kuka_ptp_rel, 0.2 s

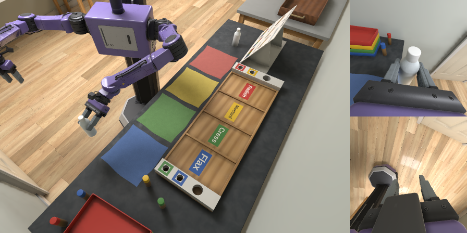R joints 93 86 101 97 -41 -130 52, 442 -503 1002, 0 0 -100, 10 -99 0, 56. L joints 113 28 59 101 20 39 82, 654 3 1014, 81 -41 -42, -45 -89 0, 45. Torso joints 709. Base. Camera 1063 507 1800, -55 -12 -83, -18 98 -3

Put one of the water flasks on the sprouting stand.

R: PTP_REL {A1 0.01, A2 0.18, A3 0.02, A4 0.12, A5 0.02, A6 0.03, A7 -0.07}
L: PTP_REL {A1 0.09, A2 0.00, A3 0.01, A4 0.17, A5 -0.06, A6 0.17, A7 0.00}
L: GRIP(35.3)
SET_base({forward 41.9, left 2.3, turn_left 6.71})
